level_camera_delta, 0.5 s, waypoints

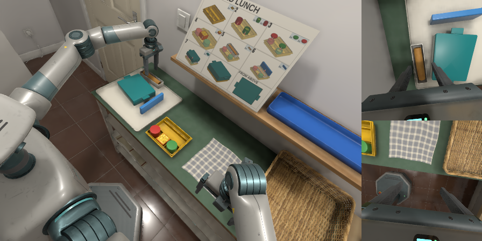R 186 636 129, 0 100 0, 72 0 -69, 128. L -102 725 912, 0 100 -1, -64 -1 -77, 67. Base. Camera 825, 9 80 60, 99 -11 0

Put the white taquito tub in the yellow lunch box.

R500500500 L498507514501500500500 B500500500
